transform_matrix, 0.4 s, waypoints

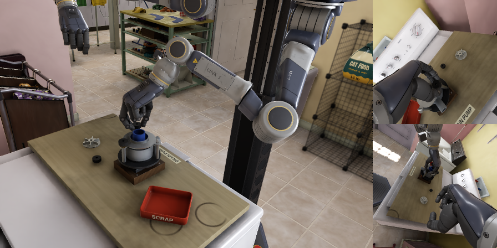R 480 -327 273, 0 0 -100, 22 98 0, 16, tips 17 25 107, 17 68 108, 6 43 74, -10 40 66, -22 39 60. L 474 -46 142, -1 0 -100, -93 37 0, 18, tips 16 -31 124, 24 -64 125, 6 -64 126, -10 -41 57, -22 -41 52. Base. Camera 913 550 567, -64 -59 -49, -71 70 7
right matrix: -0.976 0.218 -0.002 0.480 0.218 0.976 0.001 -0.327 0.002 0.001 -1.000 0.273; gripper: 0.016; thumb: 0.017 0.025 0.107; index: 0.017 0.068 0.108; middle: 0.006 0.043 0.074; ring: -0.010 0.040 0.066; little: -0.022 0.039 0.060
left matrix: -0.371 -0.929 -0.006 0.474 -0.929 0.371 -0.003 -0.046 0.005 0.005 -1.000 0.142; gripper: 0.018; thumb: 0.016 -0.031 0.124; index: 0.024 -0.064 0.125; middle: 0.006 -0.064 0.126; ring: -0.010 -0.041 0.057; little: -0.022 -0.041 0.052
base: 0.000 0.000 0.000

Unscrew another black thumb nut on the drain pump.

right matrix: -0.976 0.218 -0.002 0.480 0.218 0.976 0.000 -0.327 0.002 -0.001 -1.000 0.273; middle: 0.006 0.043 0.075; ring: -0.011 0.040 0.066; little: -0.021 0.039 0.060
left matrix: 0.253 -0.967 0.000 0.476 -0.967 -0.253 0.004 -0.046 -0.003 -0.001 -1.000 0.142; gripper: 0.003; thumb: 0.015 -0.040 0.121; index: 0.023 -0.060 0.124; middle: 0.006 -0.059 0.123; ring: -0.010 -0.042 0.056; little: -0.021 -0.042 0.051
